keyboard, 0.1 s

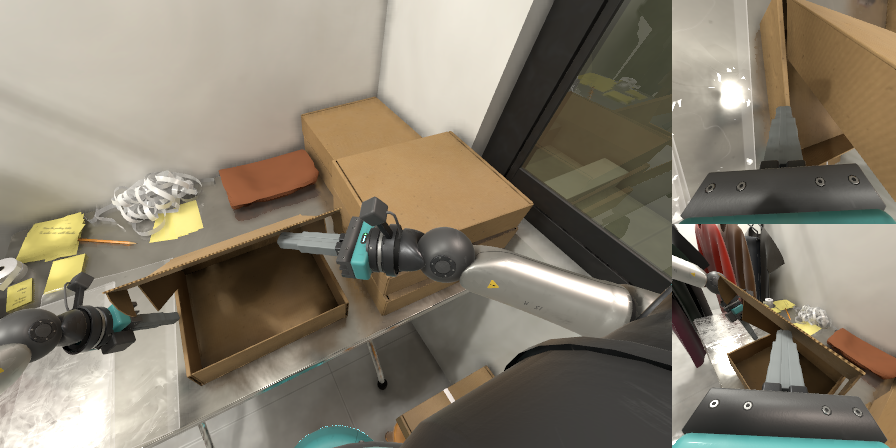R -75 365 270, -92 25 28, 29 0 96, 0. L -336 582 234, 31 84 44, 78 -49 39, 0. Camera 669, 0 77 64, 100 0 0

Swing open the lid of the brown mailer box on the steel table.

R> a8 r13 w15 l1
